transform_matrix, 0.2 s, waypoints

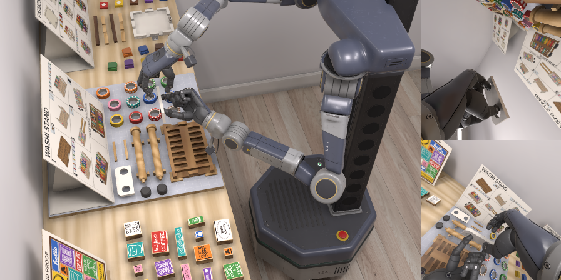R 580 108 295, 0 0 -100, 100 6 0, 32, tips 15 23 124, 23 71 125, 6 71 125, -10 40 66, -22 39 60. L 573 108 237, 92 6 39, -7 100 0, 24, tips 15 -19 124, 15 -71 125, 6 -45 62, -10 -42 56, -22 -42 50. Base. Camera 567 1299 1476, -7 -64 -77, -99 13 -2
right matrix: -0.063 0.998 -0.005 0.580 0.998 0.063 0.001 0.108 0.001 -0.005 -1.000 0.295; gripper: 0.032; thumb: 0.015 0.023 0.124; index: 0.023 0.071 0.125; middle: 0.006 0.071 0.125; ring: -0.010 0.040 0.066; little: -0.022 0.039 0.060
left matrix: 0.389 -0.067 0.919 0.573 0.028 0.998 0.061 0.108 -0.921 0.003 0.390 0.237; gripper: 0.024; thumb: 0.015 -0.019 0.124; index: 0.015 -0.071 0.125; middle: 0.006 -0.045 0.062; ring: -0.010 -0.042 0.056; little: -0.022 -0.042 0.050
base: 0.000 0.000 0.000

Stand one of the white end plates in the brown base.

right matrix: -0.063 0.998 -0.004 0.580 0.998 0.063 0.001 0.108 0.001 -0.004 -1.000 0.296; little: -0.021 0.039 0.060
left matrix: 0.388 -0.066 0.919 0.574 0.029 0.998 0.060 0.109 -0.921 0.003 0.389 0.236; gripper: 0.008; thumb: 0.016 -0.040 0.120; index: 0.018 -0.051 0.120; ring: -0.010 -0.042 0.057
